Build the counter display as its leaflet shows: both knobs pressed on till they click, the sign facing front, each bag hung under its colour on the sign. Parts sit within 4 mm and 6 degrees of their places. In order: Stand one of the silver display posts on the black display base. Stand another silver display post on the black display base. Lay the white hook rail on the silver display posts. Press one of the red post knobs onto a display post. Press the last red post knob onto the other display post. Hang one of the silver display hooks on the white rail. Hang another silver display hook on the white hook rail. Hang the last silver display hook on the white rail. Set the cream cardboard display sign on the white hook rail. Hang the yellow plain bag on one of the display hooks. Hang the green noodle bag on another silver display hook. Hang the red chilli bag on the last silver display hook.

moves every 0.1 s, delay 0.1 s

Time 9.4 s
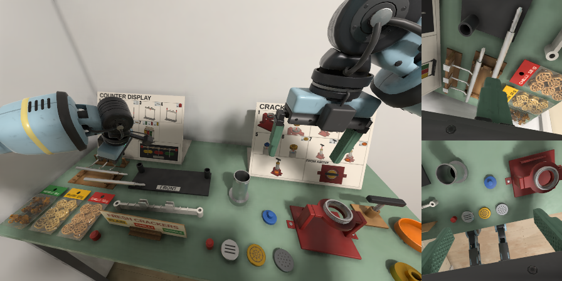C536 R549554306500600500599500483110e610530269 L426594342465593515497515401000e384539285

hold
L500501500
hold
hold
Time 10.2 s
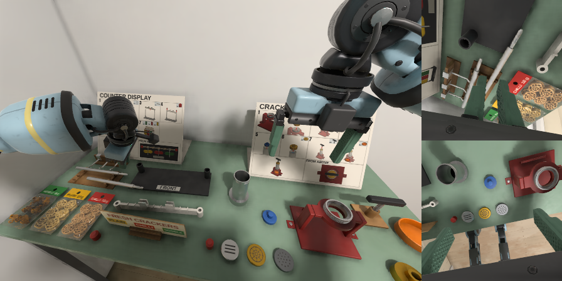C536 R549554306500600500599500483110e610530269 L428599340462591514493512401031e387540287

L480533496491510514500
L486522497494506509500
L493511498497503504500
hold
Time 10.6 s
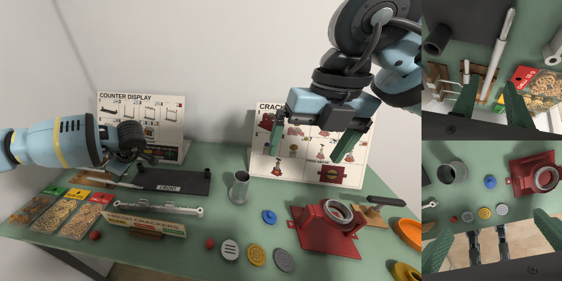C536 R549554306500600500599500483110e610530269 L421609339450586510482500402034e388544289

hold
hold
L497504501
L494510502
L490517503
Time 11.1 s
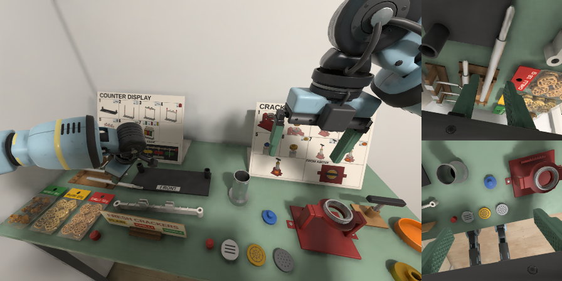C536 R549554306500600500599500483110e610530269 L420611339450586510481500402034e388544289

L487522503
L486521502
L488517502
L493512502
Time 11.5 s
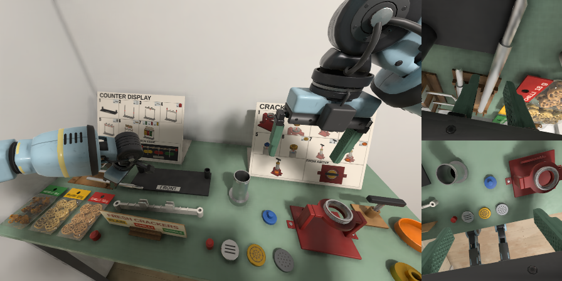C536 R549554306500600500599500483110e610530269 L415619340450586509481500402034e386548287

L497507501500500500466
L499503500
hold
hold
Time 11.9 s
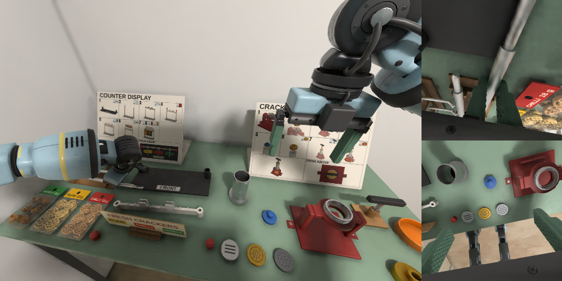C536 R549554306500600500599500483110e610530269 L413622340450586509481500402013e386550287

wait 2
L500496500
L500491500501499500500e500493500
L505481501502498498500
L513473500504496494500
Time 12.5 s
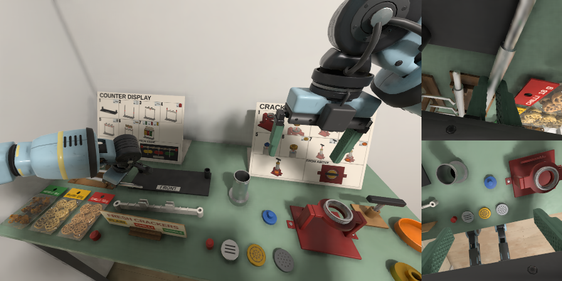C536 R549554306500600500599500483110e610530269 L413620340450586510482501402013e386548287

L527467499508493489500
L538464500512489484500
L546463500513487480500
L551464500513486479500
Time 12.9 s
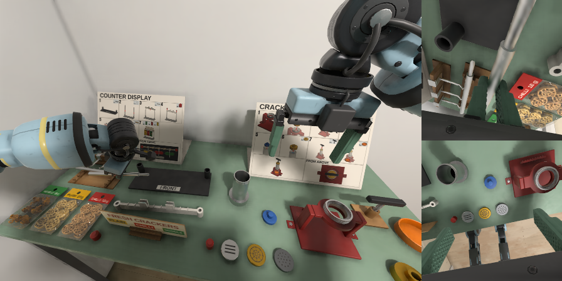C536 R549554306500600500599500483110e610531269 L427605340466592517497517402013e384543285

L554466499511486478500e506488504
L556467499509486478500
L557468499508485477500
L557470499507485476500
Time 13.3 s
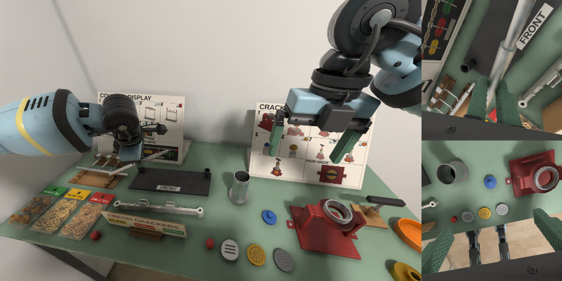C536 R549554306500600500599500483110e610531269 L448591340489596526523528407013e387540287

L558471501506486475500
L559473501504486474500e514497510
L558476502502486473500e516498510
L555479503501486474500e516502510
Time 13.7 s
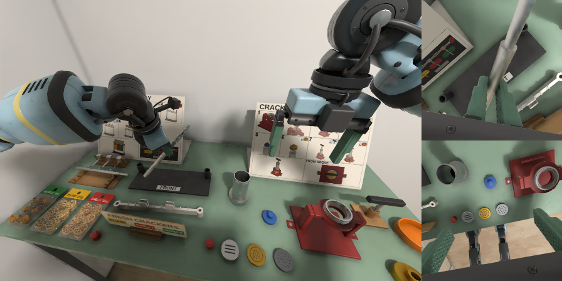C536 R549554306500600500599500483110e610531269 L474578340518592535553521418013e393538291

L542485503500489479500e513503508
L526491503500494486500
L512496502500497493500
hold
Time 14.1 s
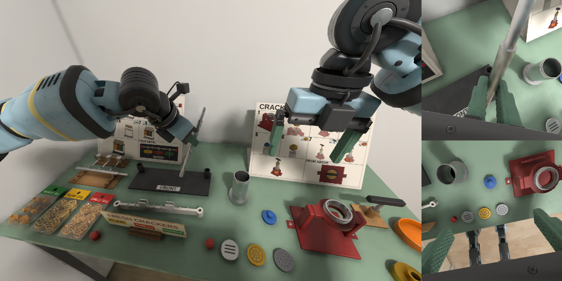C536 R549554306500600500599500483110e610530269 L492571341540583540569502428013e398539295

hold
L500500500
L500500501501500499500
L502501503502500498500
L504503505504500496500
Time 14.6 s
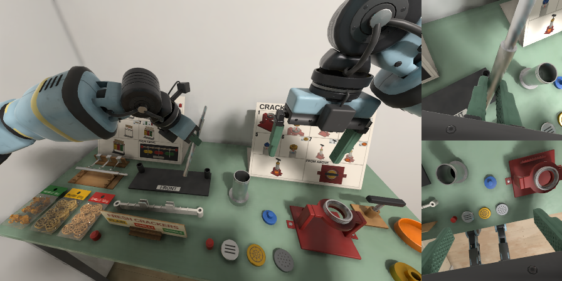C536 R549554306500600500599500483110e610531269 L493571341541582540570500429013e398539295

L507504509507500492500
L509505512510500489500
L511506514512501488500
L512506514512501488500
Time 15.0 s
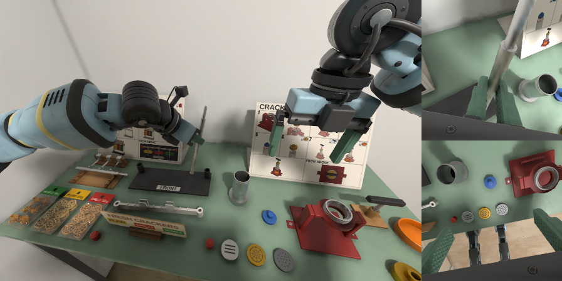C536 R549554306500600500599500483110e610531269 L496573345550572548570500429013e396544294

L510507513511500488500
L509508511510500490500
L506511507507500493500
L503513503503500496500
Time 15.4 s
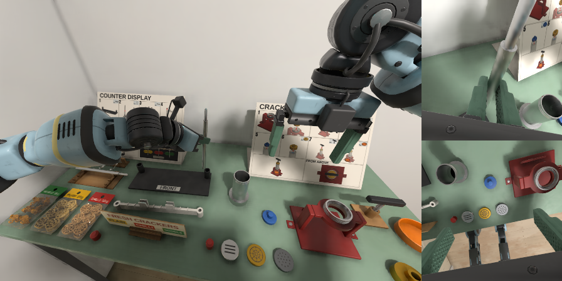C536 R549554306500600500599500483110e610531269 L501576350561554558569499428013e395553293

L501513501
L500513501501500500500
L500516500
L500520501e500507499
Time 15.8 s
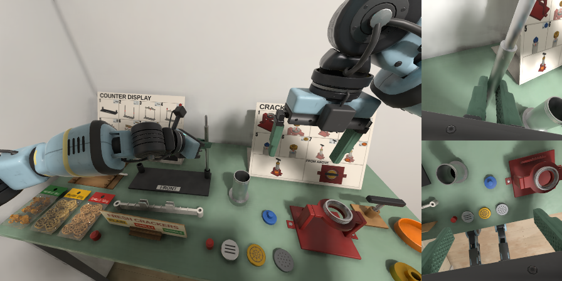C536 R549554306500600500599500483110e610531269 L502582351563550559569499428013e395558293

L500520501
L499515501
L499512501
L500506502
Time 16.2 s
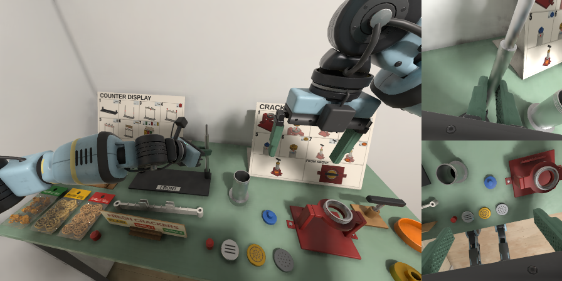C536 R549554306500600500599500483110e610531269 L502590351563550559569499427013e395562292

L500503502
hold
hold
L500503501500500500521
hold
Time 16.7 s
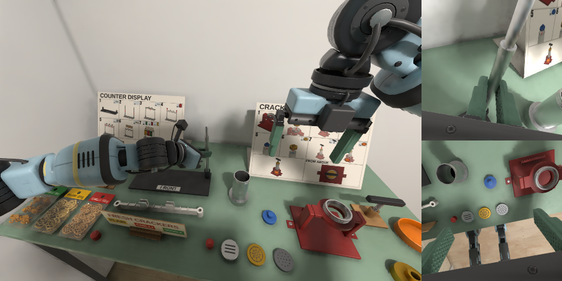C536 R549554306500600500599500483110e610531269 L502591351563550559569499427013e395563292

hold
L500500500
hold
hold
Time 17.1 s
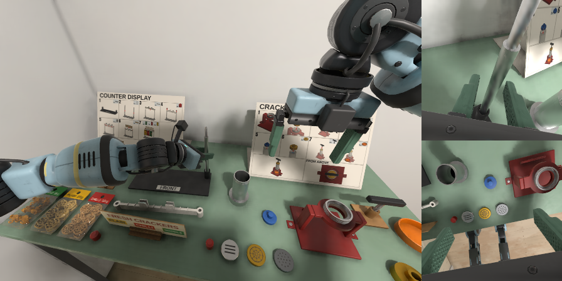C536 R549554306500600500599500483110e610531269 L502592351563550559569499427034e395563292

hold
hold
hold
hold
L497496496
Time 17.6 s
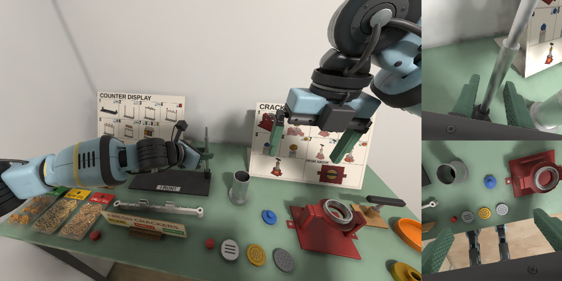C536 R549554306500600500599500483110e610531269 L502592351563550559569499427034e395563292

L492493492500500501500
L483490489500500504500
L474489487500501508500
L462494489500502516500e478475487
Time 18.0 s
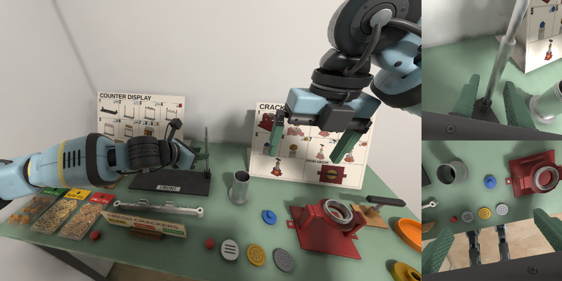C536 R549554306500600500599500483110e610531269 L497588347561552559569502427034e391561290

L452502494499503524500e480472487
L445506499498505529500e483474487
L440510503496506532500e486478488
L437512505495507532500e490483490
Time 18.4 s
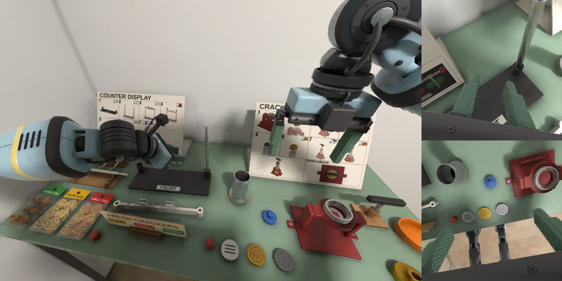C536 R549554306500600500599500483110e610530269 L475589345541572556559525423034e382550284

L437513506493508532500e493487493
L437514507491509531500e495491495
L438514508490510530500e498494498
L438515508488510529500e500495500
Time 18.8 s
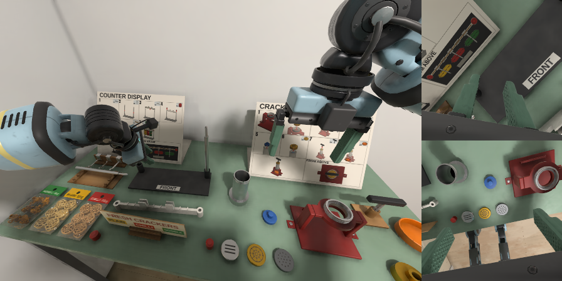C536 R549554306500600500599500483110e610530269 L447594348510589544533539414034e378544280

L438515508487510528500e503497503
L439515508485511527500e506498506
L440518507483511527500e510499510
L443517506482510525500e511498510
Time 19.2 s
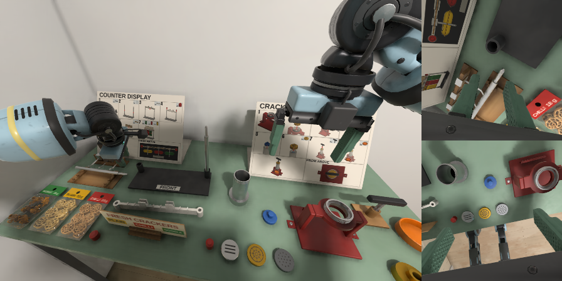C536 R549554306500600500599500483110e610530269 L420601352477594526503527404034e379542281

L448516505482509522500
L460513504486507517500
L474509503491505511500
L488504502495502506500
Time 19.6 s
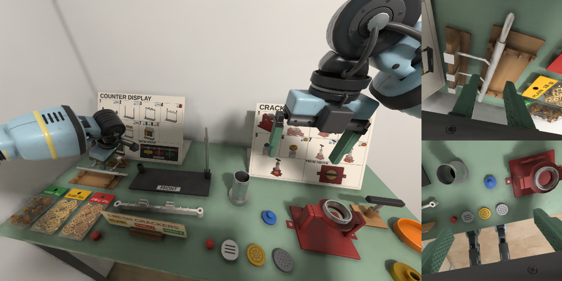C536 R549555306500600500599500483110e610531269 L400609354453588510486503401034e384544285

hold
hold
hold
L498505501501501500500
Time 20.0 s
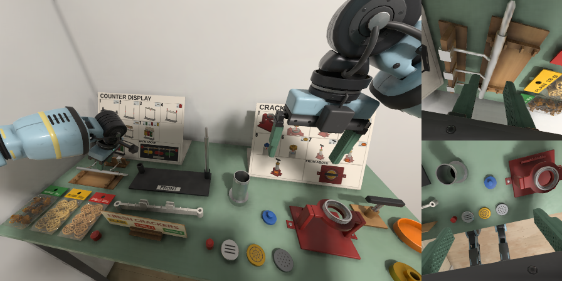C536 R549555306500600500599500483110e610531269 L398609354450586507485500401034e385544286

L495511502
L492518502
L490523503
L489523503
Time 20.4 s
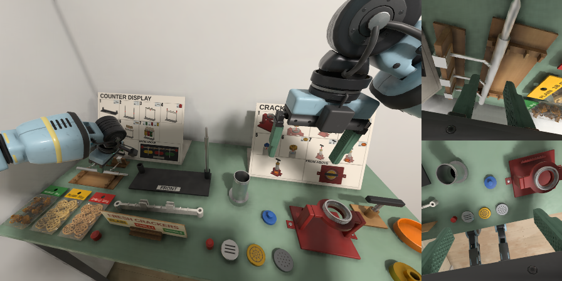C536 R549555306500600500599500483110e610531269 L396615355450586508484500401034e385546286

L491518502500501500500
L494512501
L496507500500500500466
L498503500
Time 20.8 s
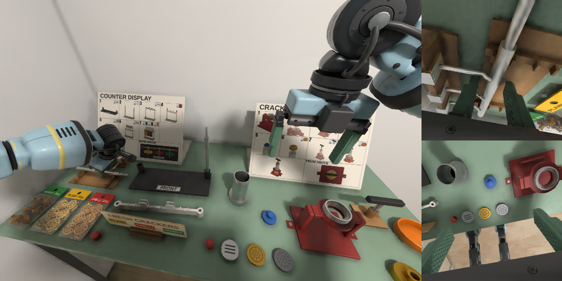C536 R549555306500600500599500483110e610531269 L392622356450586509483500401034e385550286

hold
L500500500
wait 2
L500497499
L500492498
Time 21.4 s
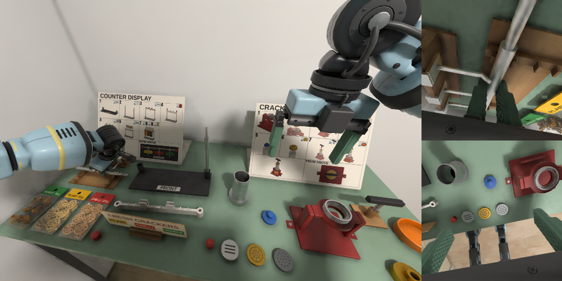C536 R549555306500600500599500483110e610531269 L392623356450586509484500401013e385550286

L500483495501499498500
L501475493503498495500
L504465492505496488500
L509457493507493481500
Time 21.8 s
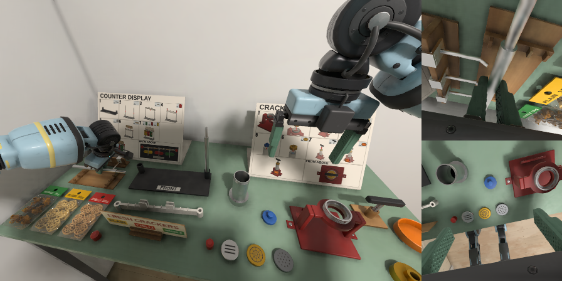C536 R549555306500600500599500483110e610531269 L392616354454588510485503401013e381547283

L515454494507490475500
L520454495507489472500
L525457496506489471500
L529460497504489471500
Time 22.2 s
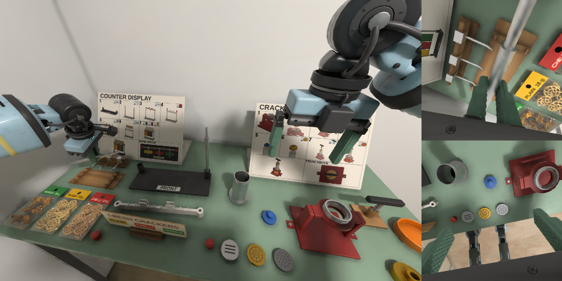C536 R549555306500600500599500483110e610531269 L399596351485598516502516401013e373543273

Re499500500 L531463497503488470500e493494489
L532466498501488470500
L532472498500490471500
L530477500499491473500
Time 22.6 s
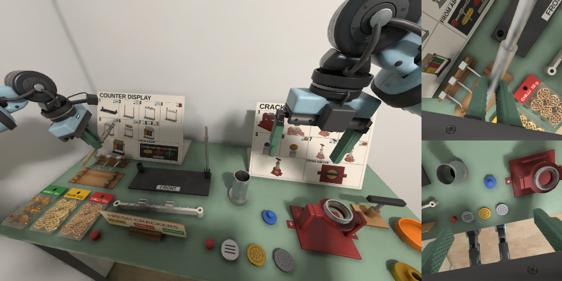C536 R549554306500600500599500483110e610530269 L412579350525594521527514405013e369540267

L522485500498493480500
L514491501498496487500
L507496500499498493500
hold
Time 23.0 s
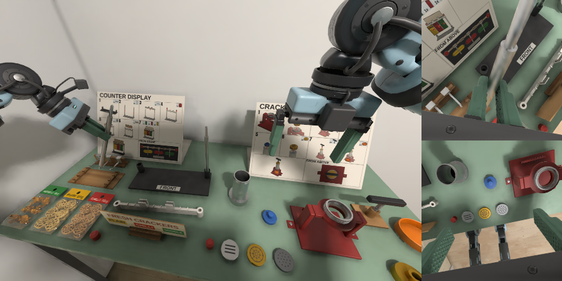C536 R549554306500600500599500483110e610530269 L422571349551583523540501408013e368541266

L500500500
hold
hold
L502501502501500498500
L505502504503500494500
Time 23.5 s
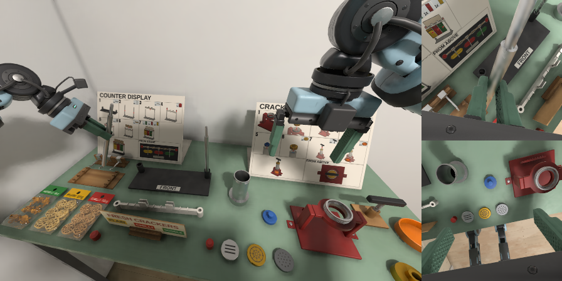C536 R549554306500600500599500483110e610530269 L422571350552582523540500408013e368542265

L509504508504500490500
L513505511505500487500
L515505512507500484500
L514505513507500484500
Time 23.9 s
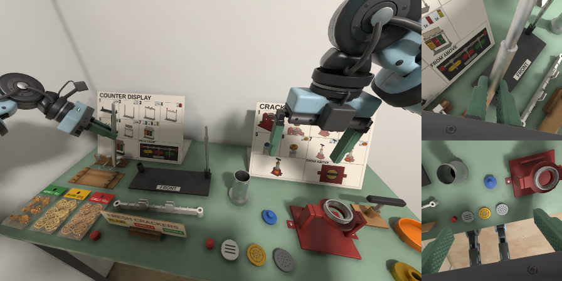C536 R549554306500600500599500483110e610530269 L426573353563573527540500408013e367544265

L512506512506500485500
L511508510505500487500
L507511507504499491500
L504513503502500495500
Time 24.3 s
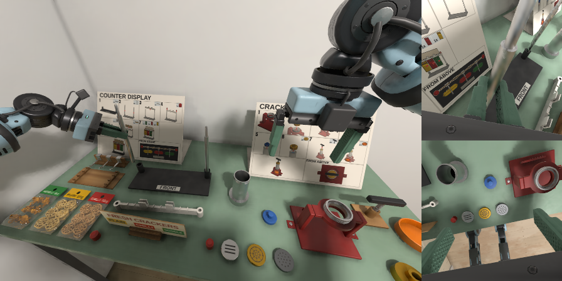C536 R549554306500600500599500483110e610530269 L432576358577554533540499409013e367549265

L502513501501500498500
L501513500
L500516499
L500519500
